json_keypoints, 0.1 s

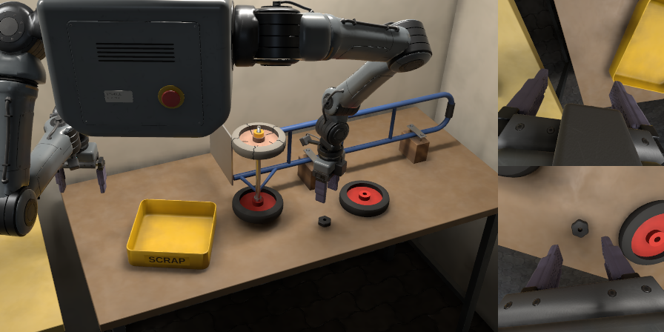R 330 -410 120, 0 0 -100, 83 -56 0, 58. L 217 236 216, 0 0 -100, 0 -100 0, 94. Base. Camera -1124 -209 1242, 81 1 -58, 1 -100 0
{"right": {"points": [330.0, -409.3, 240.1, 297.6, -387.9, 120.0, 362.7, -431.8, 120.3]}, "left": {"points": [217.0, 235.8, 335.5, 217.0, 178.7, 215.6, 217.0, 292.7, 215.5]}, "base": [0.0, 0.0, 0.000]}

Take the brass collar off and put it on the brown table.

{"right": {"points": [334.7, -400.5, 289.6, 301.8, -379.1, 169.6, 366.8, -422.9, 169.6]}, "left": {"points": [217.1, 235.8, 335.7, 217.0, 178.8, 215.6, 217.1, 292.8, 215.7]}, "base": [0.1, 0.1, 0.000]}
